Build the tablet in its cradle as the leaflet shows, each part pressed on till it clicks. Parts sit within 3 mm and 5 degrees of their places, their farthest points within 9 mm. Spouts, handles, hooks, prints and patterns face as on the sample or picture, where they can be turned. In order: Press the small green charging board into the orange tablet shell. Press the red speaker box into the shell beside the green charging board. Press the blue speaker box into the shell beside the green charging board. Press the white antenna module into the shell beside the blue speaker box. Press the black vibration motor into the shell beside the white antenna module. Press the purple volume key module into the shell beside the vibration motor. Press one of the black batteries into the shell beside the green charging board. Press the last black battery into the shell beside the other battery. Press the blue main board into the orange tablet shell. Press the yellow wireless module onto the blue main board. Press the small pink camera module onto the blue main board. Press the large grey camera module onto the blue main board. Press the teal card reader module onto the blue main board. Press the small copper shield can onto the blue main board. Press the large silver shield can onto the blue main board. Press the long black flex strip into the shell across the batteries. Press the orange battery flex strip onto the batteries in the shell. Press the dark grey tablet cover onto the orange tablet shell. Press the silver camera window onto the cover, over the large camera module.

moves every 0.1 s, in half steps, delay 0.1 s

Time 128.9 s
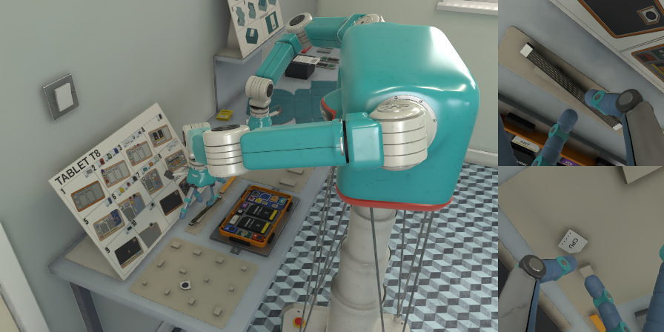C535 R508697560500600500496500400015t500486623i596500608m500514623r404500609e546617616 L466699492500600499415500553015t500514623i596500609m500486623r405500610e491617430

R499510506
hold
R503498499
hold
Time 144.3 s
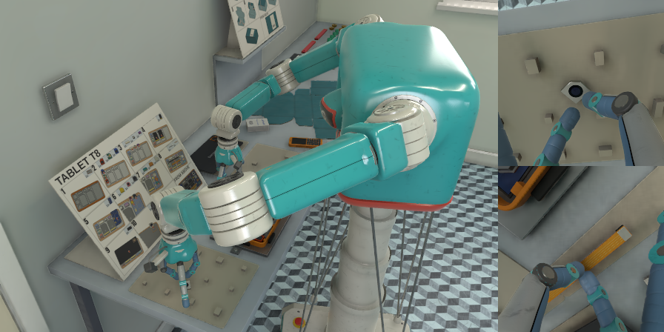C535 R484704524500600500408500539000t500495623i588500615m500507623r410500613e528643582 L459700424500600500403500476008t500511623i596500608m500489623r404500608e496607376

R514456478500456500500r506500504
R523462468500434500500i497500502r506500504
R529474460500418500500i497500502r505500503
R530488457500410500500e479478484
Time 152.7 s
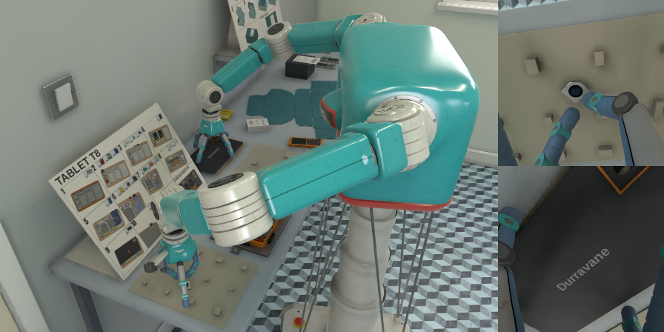C535 R469705567500600500590500456126t500427623i596500608m500572623r404500609e526619598 L459700424500600500403500476008t500511623i596500608m500489623r404500608e496607376

hold
Rt500509500m500492500
R503498499t500513500m500488500
Rt500512500m500489500
Rt500505500m500498500
Rt500501501i499500501m500494501r501500501
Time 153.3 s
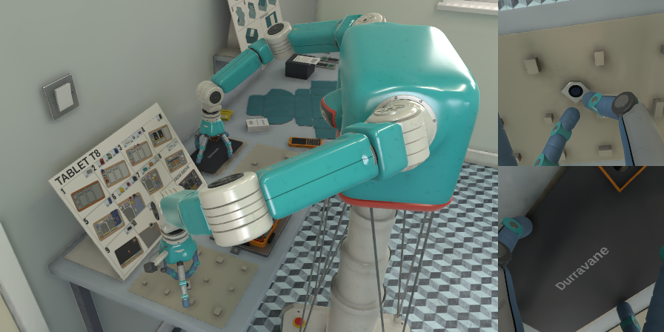C535 R469705567500600499590500456111t500439623i596500608m500563623r404500609e526619598 L459700424500600500403500476008t500511623i596500608m500489623r404500608e496607376

R500498500t500505502i496500503m500488502r505500504
Rt500508502i494500505m500484502
Rt500509500i495500504m500485501r505500504
Rt500509500i495500504r505500504
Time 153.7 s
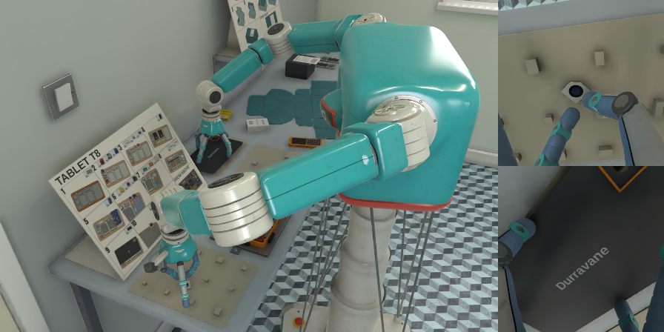C535 R469705567500600499590500456107t500440624i593500611m500560624r407500611e526619598 L459700424500600500403500476008t500511623i596500608m500489623r404500608e496607376

Ri495500504r505500504
R502494501i494500504r506500504
R503486499i495500504r506500504
R506466492r506500504
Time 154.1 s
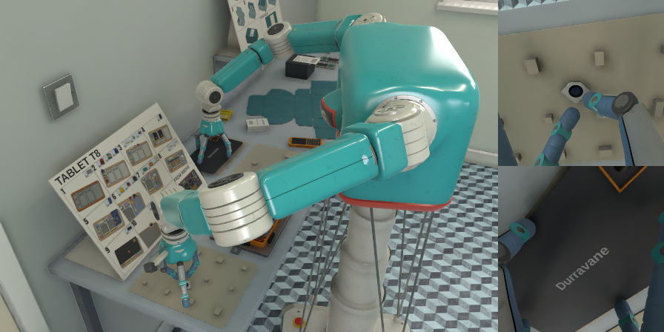C535 R469705567500600499590500456107t500440624i587500616m500560624r413500616e526619598 L459700424500600500403500476008t500511623i596500608m500489623r404500608e496607376

R513452480i497500502r506500503e500466511
R534452463500498500500
R557462446i499500500
R576478437r504500502
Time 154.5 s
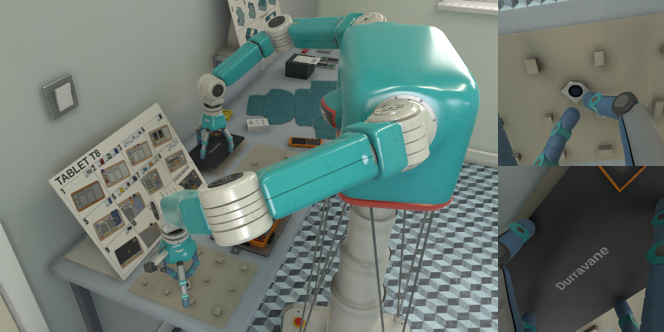C535 R472697563500600499590500457107t500440624i583500619m500560624r420500620e526613600 L459700424500600500403500476008t500511623i596500608m500489623r404500608e496607376

R585490432i499500500r504500502
R583496427i496500502
R574498421
R555498411i496500502
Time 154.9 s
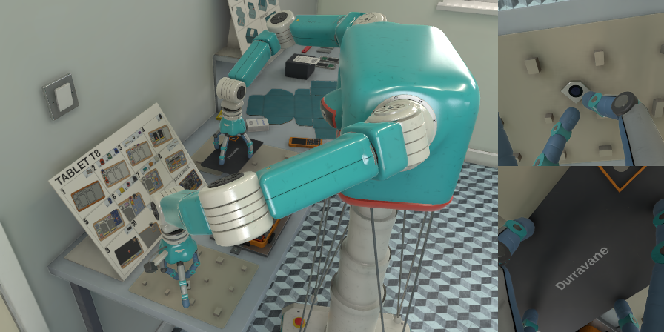C535 R489695548500600499590500457107t500439623i581500619m500560624r424500622e528612602 L459700424500600500403500476008t500511623i596500608m500489623r404500608e496607376

R537498401501498498500
R527498394
R523498390i497500501
R520496386
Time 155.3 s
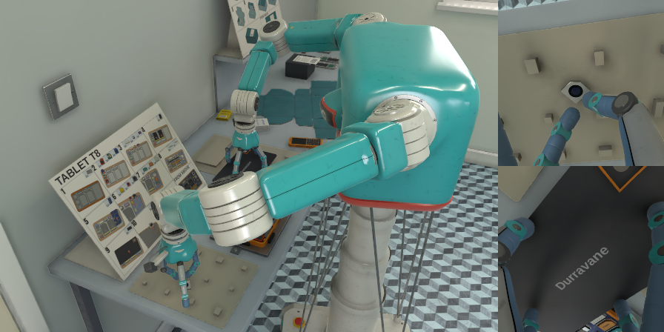C535 R498695527500600500591500458107t500439623i578500621m500560624r425500622e521617592 L459700424500600500403500476008t500511623i596500608m500489623r404500608e496607376

R519496388500498500500e463518407
R518498390e469514403
R519498393
R521504404
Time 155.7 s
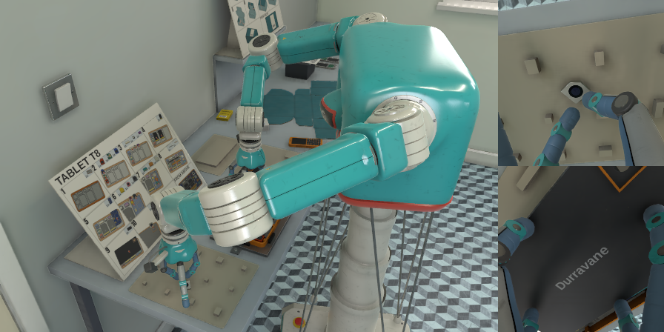C535 R502695503500600500591500459107t500439623i575500622m500560624r425500622e512621571 L459700424500600500403500476008t500511623i596500608m500489623r404500608e496607376

R517510422500498500500
R514512449
R509510475
R504506491499500502500
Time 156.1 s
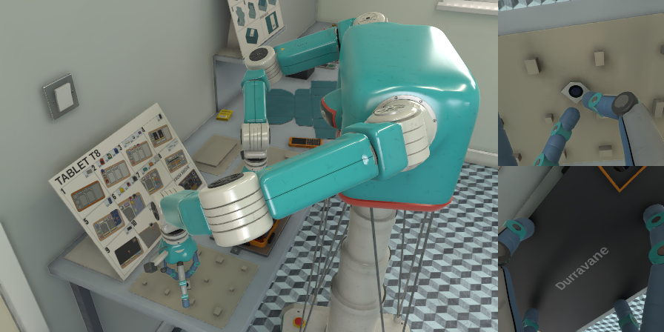C535 R505697486501600501591500460107t500439623i575500622m500560624r425500622e511624555 L459700424500600500403500476008t500511623i596500608m500489623r404500608e496607376

hold
hold
R502496501
hold
hold
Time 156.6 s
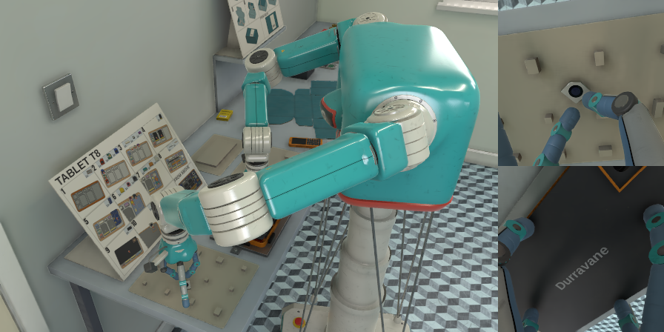C535 R506698485500600500591500460107t500439623i575500622m500560624r425500622e511625554 L459700424500600500403500476008t500511623i596500608m500489623r404500608e496607376

R502502501
R503506503
R503510503
R502510501
R503508499
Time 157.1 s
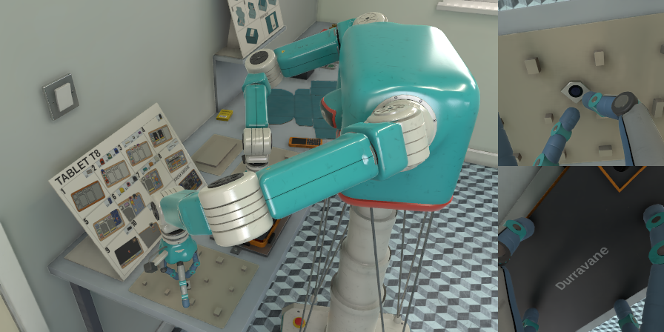C535 R506700485500600500591500460107t500439623i575500622m500560624r425500622e511626554 L459700424500600500403500476008t500511623i596500608m500489623r404500608e496607376

R503504499
hold
hold
Rt500508501i502500499m500487501r498500499
R502496501t500502501i510500495m500495501r490500495
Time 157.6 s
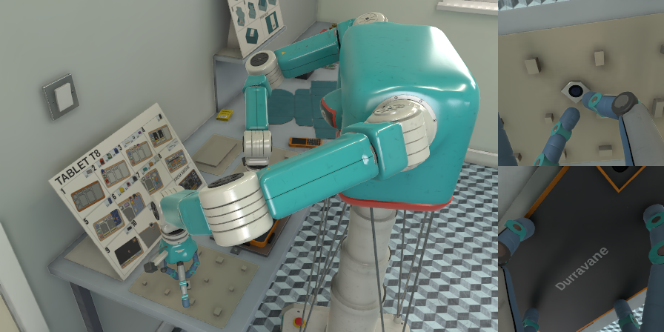C535 R506701485500600500591500460107t500439623i575500622m500560624r425500622e511627554 L459700424500600500403500476008t500511623i596500608m500489623r404500608e496607376

R500490500500498500500t500496500i514500492m500504500r488500494
R499486497t500494500i516500490m500508500r486500491
R501488498t500494499i513500491m500508499r491500493
hold
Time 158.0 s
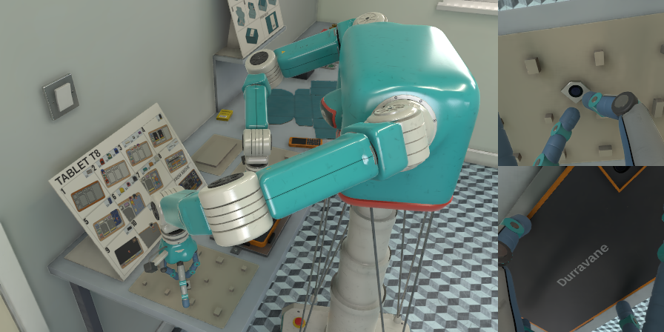C535 R505700485500600500592500460117t500435624i590500614m500565624r411500615e511626554 L459700424500600500403500476008t500511623i596500608m500489623r404500608e496607376

Ri504500496r495500496
Rr496500497
Rt500506500m500496500r493500494 Lt500504500m500495500
R500498500t500509500m500488500 L503504497t500509500m500491500
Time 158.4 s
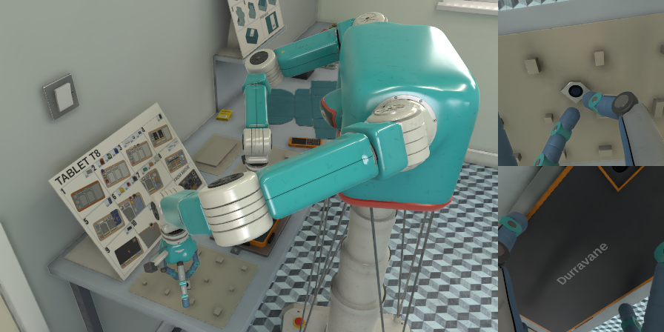C535 R506699485500600500592500460121t500433623i594500611m500567623r408500612e511626554 L459700424500600500403500476009t500511623i596500608m500489623r404500608e496607376

R501500498501500498500t500504501m500497501r497500497 L506512496
Rt500505501i502500498m500493501r499500499 L507520494500502500500
Rt500501500i504500497m500496500r498500498 L504522495
Rm500498499 L503516497
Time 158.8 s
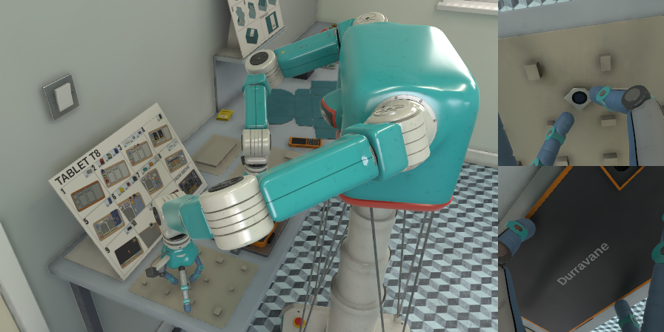C535 R505700485501600501592500460105t500441624i592500612m500559624r406500611e511626554 L460704423500600500403500477025t500520623i596500608m500481623r404500608e497609376

Rt500501499m500498499 L503508499m500499500
R502500501t500503500 L503502499
R502504501i501500499m500495500r498500498
R500506500i502500498m500499500
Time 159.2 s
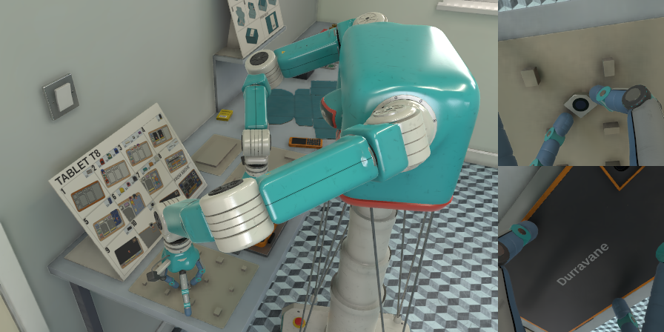C535 R506700485501600501592500460099t500443623i595500610m500556623r406500611e511626554 L460706423500600500403500477027t500520623i596500608m500480623r404500608e497611376

R501508498t500503500i501500499m500495500
R502512501t500501500i503500497m500502500r497500497
R502516501
R502522501 L500498500
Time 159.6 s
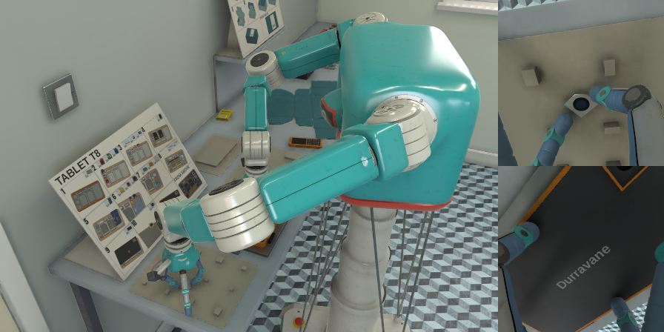C535 R505701485501600500592500460097t500444623i594500610m500554623r407500611e512627553 L460705423500600500403500477027t500520623i596500608m500480623r404500608e497611376

R502528501500500500500
R502528501m500502501
R502524501
R502510501m500502502
